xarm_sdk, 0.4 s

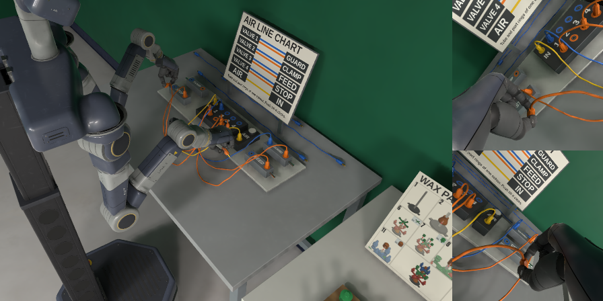R 468 -157 1014, 29 -3 -96, 94 18 28, 2, tips 16 36 123, 16 60 124, 6 46 63, -10 44 55, -22 42 51. L 469 288 1016, -17 11 -98, -98 6 17, 1, tips 15 -36 123, 16 -60 125, 7 -45 62, -10 -43 56, -22 -42 51. Base. Camera -66 -998 1980, 39 60 -70, 85 -53 1
right.set_servo_cartesian([467.8, -156.8, 1014.3, 163.7, 4.8, 99.4])
right.set_gripper_position(18)
right.move_thumb(16.1, 35.8, 123.1)
right.move_index(15.7, 60.3, 124.2)
right.move_middle(6.4, 45.5, 62.5)
right.move_ring(-10.0, 43.7, 55.3)
right.move_little(-21.7, 41.7, 50.6)
left.set_servo_cartesian([469.4, 287.8, 1015.8, 169.9, 5.6, -94.2])
left.set_gripper_position(8)
left.move_thumb(15.0, -36.5, 123.3)
left.move_index(15.7, -59.8, 124.6)
left.move_middle(6.6, -44.9, 62.3)
left.move_ring(-10.1, -42.9, 55.6)
left.move_little(-21.9, -41.7, 50.7)
base.move(0.0, 0.0, 0.0)

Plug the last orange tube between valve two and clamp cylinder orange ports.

right.set_servo_cartesian([513.8, -76.9, 1015.3, 169.1, -7.1, 106.6])
right.set_gripper_position(0)
right.move_thumb(17.8, 51.9, 117.1)
right.move_index(18.6, 44.3, 118.3)
right.move_middle(6.4, 45.6, 62.8)
right.move_ring(-10.6, 43.5, 55.5)
right.move_little(-21.3, 41.6, 50.9)
left.set_servo_cartesian([523.8, 304.4, 1016.3, 172.9, -7.4, -94.9])
left.set_gripper_position(0)
left.move_thumb(18.5, -59.1, 113.3)
left.move_index(20.2, -36.3, 113.7)
left.move_middle(6.6, -45.0, 62.8)
left.move_ring(-10.2, -43.0, 55.4)
left.move_little(-21.4, -41.3, 51.0)
base.move(0.0, -0.1, 0.0)
